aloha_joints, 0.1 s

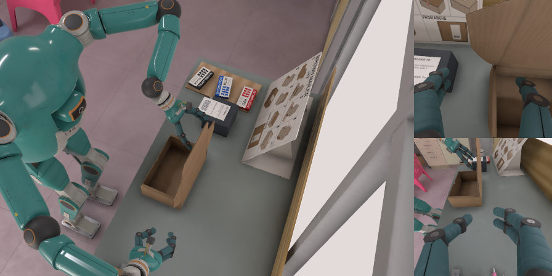R joints 75 52 -12 44 104 -104 9, 609 -286 183, 1 83 -55, 100 -2 0, 36, tips 0 -28 146, 12 26 146, -12 26 146. L joints 103 63 -88 124 -138 74 6, 554 136 119, 70 -1 -71, -1 -100 0, 120, tips 0 69 147, 12 -68 148, -12 -68 148. Torso joints 442. Base. Camera 813 -632 1358, -14 52 -84, 93 36 6
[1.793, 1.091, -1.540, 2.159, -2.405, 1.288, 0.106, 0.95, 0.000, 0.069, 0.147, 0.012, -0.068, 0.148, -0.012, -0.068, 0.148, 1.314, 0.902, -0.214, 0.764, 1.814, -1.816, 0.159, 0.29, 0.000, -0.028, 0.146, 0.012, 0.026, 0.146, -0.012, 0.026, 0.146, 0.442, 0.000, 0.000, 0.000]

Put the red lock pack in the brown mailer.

[1.863, 1.274, -1.540, 2.117, -2.046, 1.173, -0.181, 0.86, 0.000, 0.068, 0.147, 0.012, -0.067, 0.148, -0.012, -0.067, 0.148, 1.316, 0.901, -0.215, 0.760, 1.813, -1.817, 0.157, 0.29, 0.000, -0.027, 0.146, 0.012, 0.026, 0.147, -0.012, 0.026, 0.146, 0.442, 0.000, 0.000, 0.000]
